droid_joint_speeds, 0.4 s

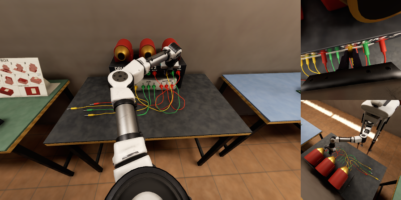R joints -19 103 92 68 -81 -75 -51, 950 -170 973, 48 0 -88, -1 -100 0, 12. Torso joints 582. Base. Head -4 44. Camera 252 -5 1377, 72 -5 -69, -6 -100 0

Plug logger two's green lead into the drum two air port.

[-0.02, 0.01, -0.01, 0.03, 0.00, -0.02, -0.02, 0.75, 0.000, 0.000, 0.000, 0.000, 0.00, 0.00]
